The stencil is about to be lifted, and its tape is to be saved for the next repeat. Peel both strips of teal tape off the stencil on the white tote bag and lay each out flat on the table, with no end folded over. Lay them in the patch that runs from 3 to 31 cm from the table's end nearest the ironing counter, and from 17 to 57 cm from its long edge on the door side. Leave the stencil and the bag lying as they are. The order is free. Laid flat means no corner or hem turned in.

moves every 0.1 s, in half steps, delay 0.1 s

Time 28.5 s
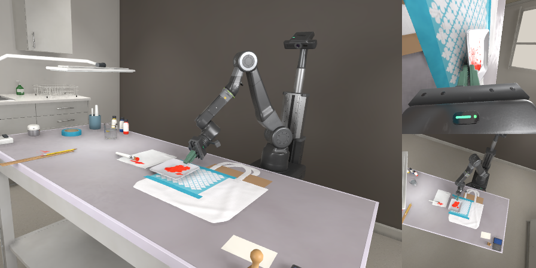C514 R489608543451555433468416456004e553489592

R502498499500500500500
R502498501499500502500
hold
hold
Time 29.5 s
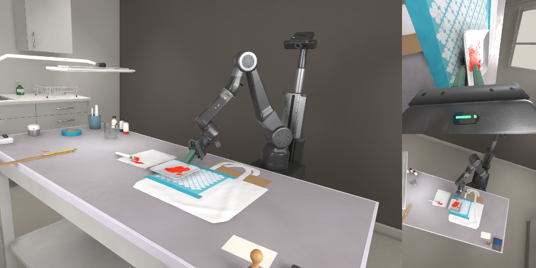C514 R489609543451555433468417455018e553489592

R502496501
hold
hold
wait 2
R514490515503500497512
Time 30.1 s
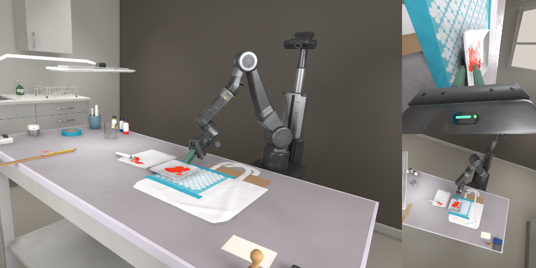C514 R489608543451555433468417455018e553488592

R523478528
R520466525502494499500
R510464509500486500500
R493466488500476500500
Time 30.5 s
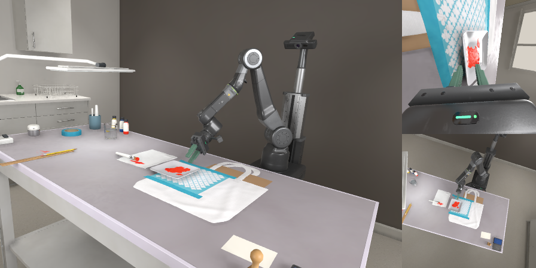C514 R492603547454557432468418453030e559485594

R480470471502470501500
R473476458506466500500
R470478453509464498500
R468480455511464497500
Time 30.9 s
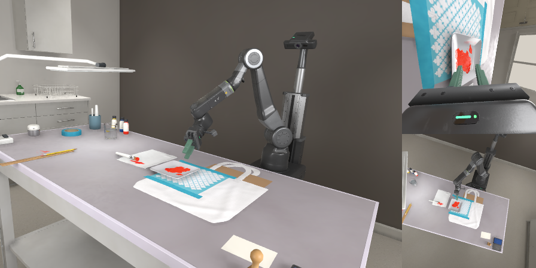C514 R487597540473560424481420443030e559486591

R467484457513466498500
R467488459516468496500
R468492461520470498500
R465496464521472498500
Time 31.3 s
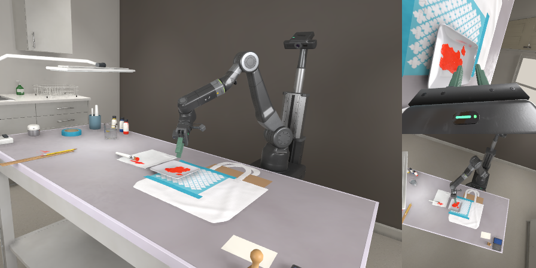C514 R479595531494569428494428431030e552491585

R464498466525474499500
R462502467529476500500
R460506467531480501500
R459510471532484504500
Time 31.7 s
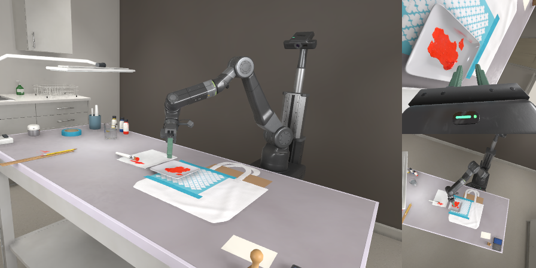C514 R470595524506583444507444418030e545498575

R456512472534486506500
R456512474534490506500
R454514473535494509500
R453512475534498512500
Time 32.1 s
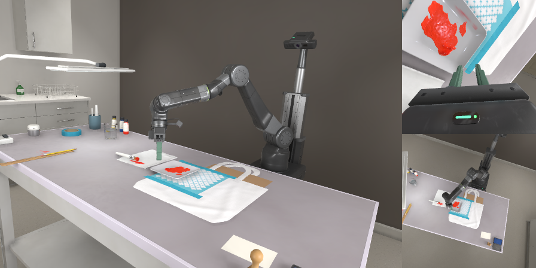C514 R459598518507594468516467407030e538508564

R455512476533500516500
R457512476533504516500
R459514475530506518500
R467522479524506516500
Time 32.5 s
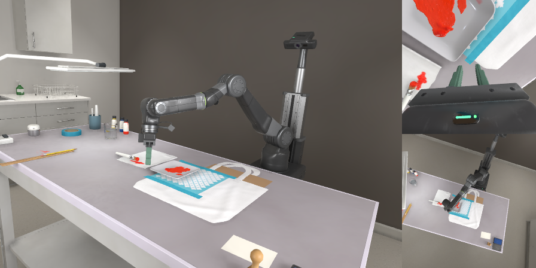C514 R449601513496600491516492402030e535519553

R475530486519504514500
R487536494
R499538498503502503500
R502524501
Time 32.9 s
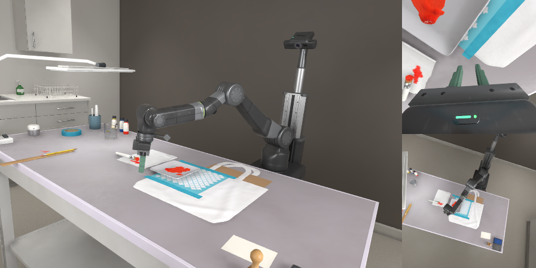C514 R446608511490600500514502401030e533525549

hold
hold
R504498501
R504500501499500502497
R508502502498506501500
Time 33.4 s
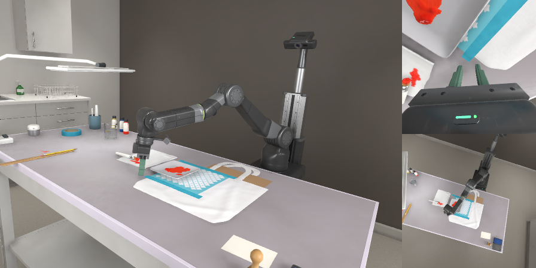C514 R446610511490600501514502401030e533527548

R513504504496510501500
R513508504498510501500
R510510503498508499500
hold
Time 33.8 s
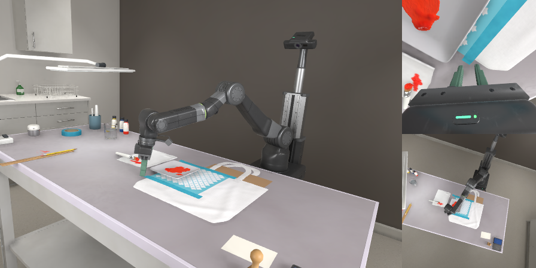C514 R447612512489599499507500400027e534524549

R504502501500502500500
hold
R502498501
hold
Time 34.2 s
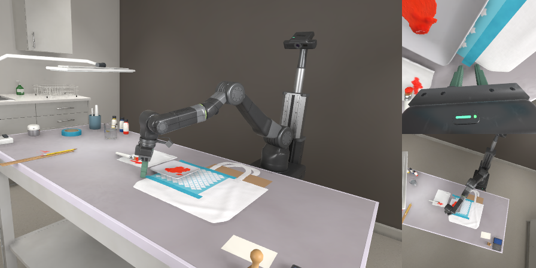C514 R448613512489599499506500400027e534524549

R502500501
hold
R504502501
hold
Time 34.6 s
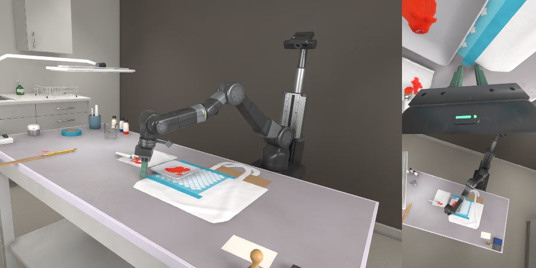C514 R447613512490599499506500400027e534525549

R502502501
R502502501
R502504501
R502498501
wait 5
R502500501500500500473
hold
hold
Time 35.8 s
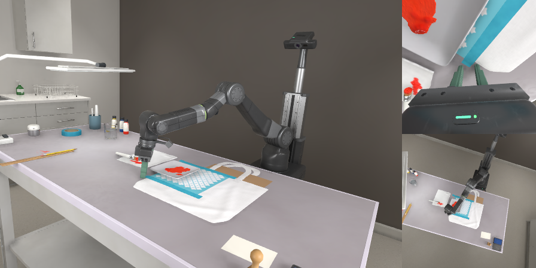C514 R448613512490599499506500400027e533525549

hold
hold
hold
R503502505
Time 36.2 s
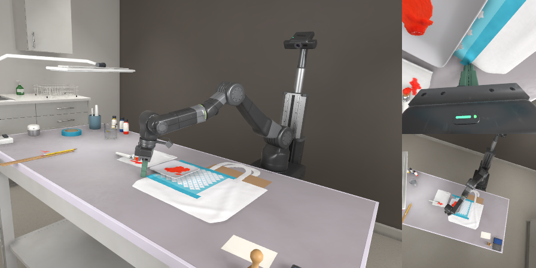C514 R448613512490599499506500400000e534525549

hold
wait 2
R501496502
R501488502
R499484504
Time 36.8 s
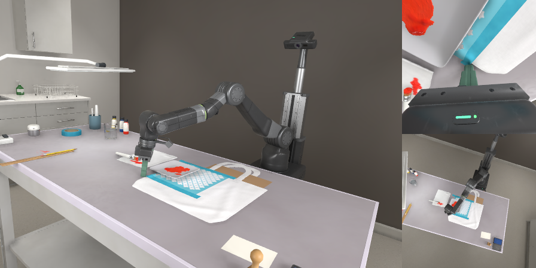C514 R448613512490599499506500400000e534525549

R498482501
hold
R500494500
hold
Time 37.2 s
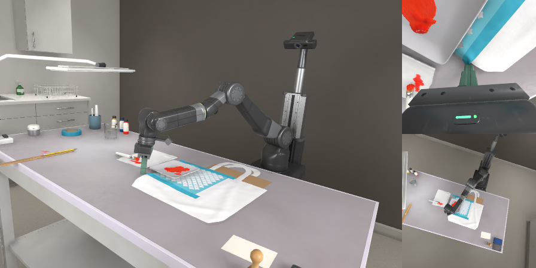C514 R447611512490599499506500400000e534524549

hold
R502498501499500502530
hold
hold
hold
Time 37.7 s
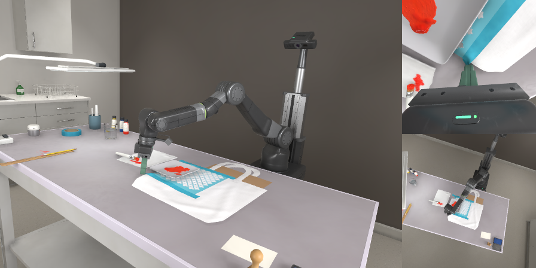C514 R447611512489599499506500400002e534524549

hold
hold
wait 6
R502496501500500500470
R501496498499500502500
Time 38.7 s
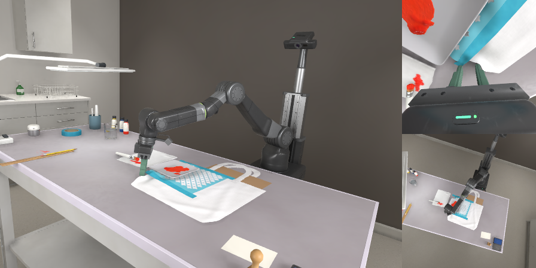C514 R447610512489599499506500400030e534524549

R499498498501500504500
R499498496501498504500
R501498496499498504500
R501496496498498506500
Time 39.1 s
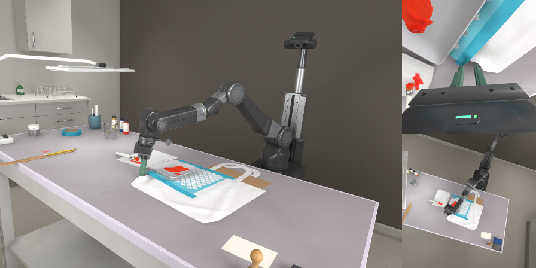C514 R446610511487599499507500400002e534524549

hold
R501496496501498504500
R501498498501498504500
R501498496498498506500
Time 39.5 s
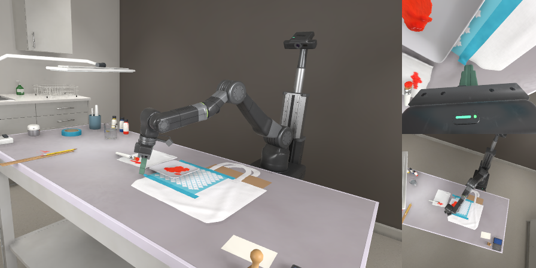C514 R446610510484599499508500400000e535523549

R501498496498498506500
R501496496
R501498496501498504500
R501498498500498506500
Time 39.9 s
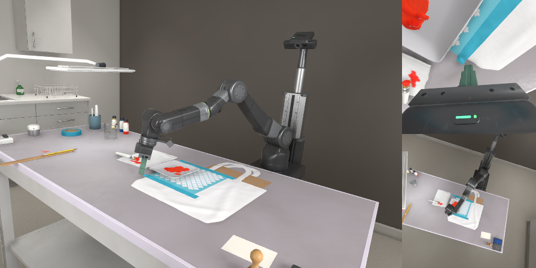C514 R445610509481598498509500400000e536522548

R501496496
R499496496499498504500
R500498494499498504500
R502498494498498506500
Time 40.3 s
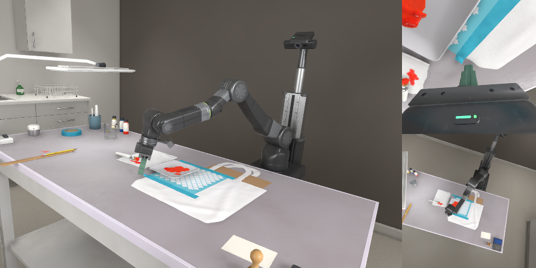C514 R445610509478597498511500401000e537521548

R502496494
R501496496501498504500
R499496496501498504500
R500498494498498506500
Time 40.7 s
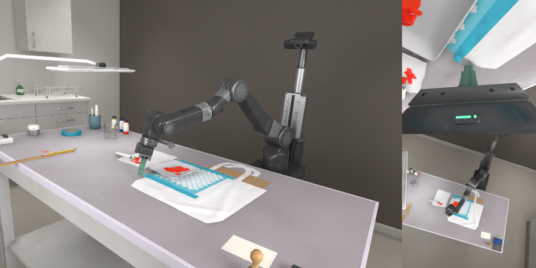C514 R445610507475597497512500401000e537521548

R502498494498498506500
R501496496499498504500
R499496496499498504500
R499496496499498504500
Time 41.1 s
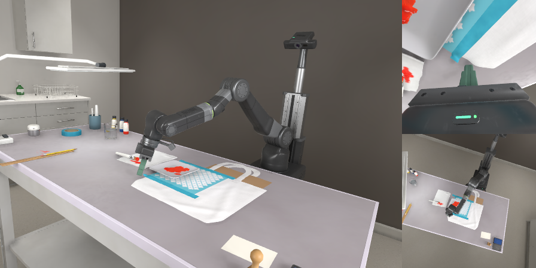C514 R444609506471596496514500401000e538520548

hold
hold
hold
R503496505500486500522
